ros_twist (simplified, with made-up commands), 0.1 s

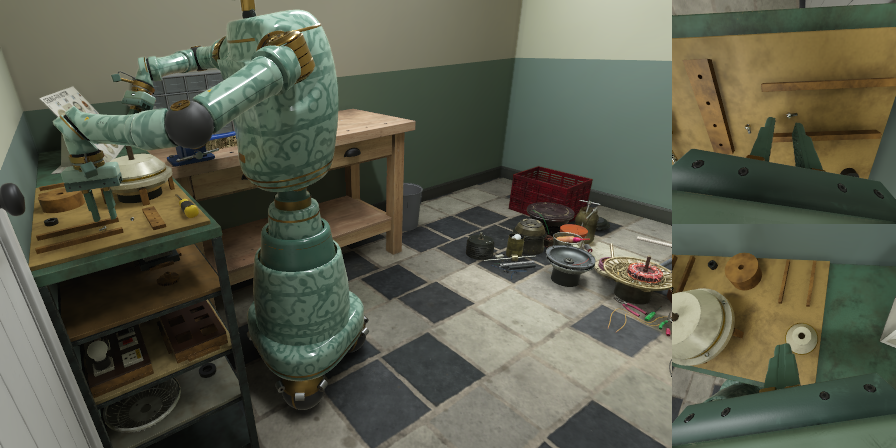R 431 -302 988, 52 24 -82, 42 -91 0, 0. L 547 147 867, 0 0 -100, 98 -21 0, 26. Base. Camera 487 1223 1237, -42 -80 -42, -87 49 -5

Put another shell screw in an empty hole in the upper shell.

right_twist: {linear: {x: 0.000, y: 0.000, z: 0.000}, angular: {x: 0.00, y: 0.00, z: 0.00}}
right_gripper: {position: 0.000}
left_twist: {linear: {x: -0.042, y: -0.017, z: 0.005}, angular: {x: -0.03, y: 0.08, z: -1.08}}
left_gripper: {position: 0.026}
cmd_vel: {linear: {x: 0.000, y: 0.000}, angular: {z: 0.00}}
